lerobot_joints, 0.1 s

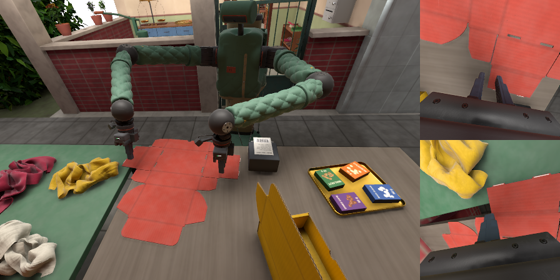R joints 109 44 -118 81 96 -62 -58, 972 -359 59, 32 2 -95, -95 -6 -32, 0. L joints 94 22 -92 71 90 -88 -37, 961 58 66, 7 1 -100, -100 -7 -7, 25. Torso joints 458. Base. Camera 1467 176 635, -74 -23 -63, -25 97 -6
{"right_j1.pos": 109.4, "right_j2.pos": 44.0, "right_j3.pos": -117.7, "right_j4.pos": 81.2, "right_j5.pos": 95.9, "right_j6.pos": -62.3, "right_j7.pos": -58.2, "right_grip.pos": 0, "left_j1.pos": 94.4, "left_j2.pos": 22.0, "left_j3.pos": -91.9, "left_j4.pos": 71.1, "left_j5.pos": 90.3, "left_j6.pos": -88.4, "left_j7.pos": -37.2, "left_grip.pos": 22, "t1.pos": 457.5, "forward.pos": 0.0, "left.pos": 0.0, "turn_left.pos": 0.0}

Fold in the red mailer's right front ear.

{"right_j1.pos": 111.9, "right_j2.pos": 46.4, "right_j3.pos": -117.6, "right_j4.pos": 85.6, "right_j5.pos": 98.9, "right_j6.pos": -69.0, "right_j7.pos": -57.8, "right_grip.pos": 0, "left_j1.pos": 95.7, "left_j2.pos": 25.6, "left_j3.pos": -93.3, "left_j4.pos": 85.1, "left_j5.pos": 80.4, "left_j6.pos": -82.0, "left_j7.pos": -25.8, "left_grip.pos": 24, "t1.pos": 458.9, "forward.pos": 0.3, "left.pos": 0.0, "turn_left.pos": 0.0}
